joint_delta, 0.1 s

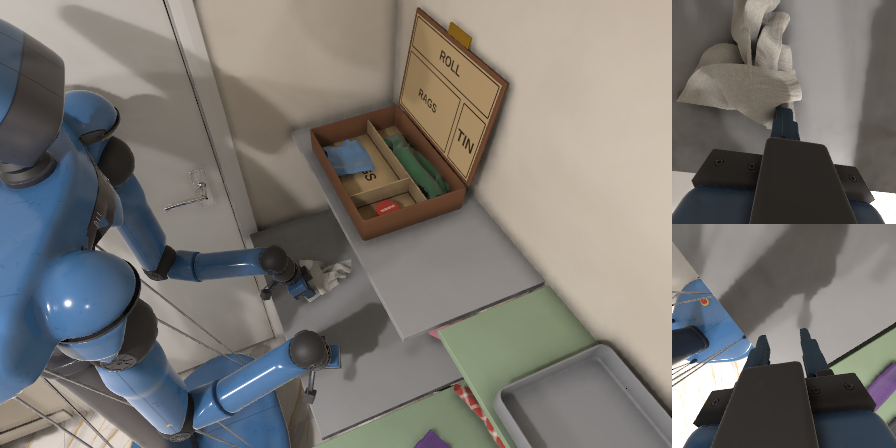R joints 4 -9 126 15 -105 -66, 404 -180 102, 21 24 -95, 92 -39 11, 45. L joints -25 -7 108 -9 -83 25, 440 82 18, 35 0 -94, 0 -100 0, 0. Torso joints 661. Base. Camera 303 -669 1196, 20 63 -75, 93 -36 -5

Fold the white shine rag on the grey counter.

R500500500500500500500 L500500497501500500500 B500500500
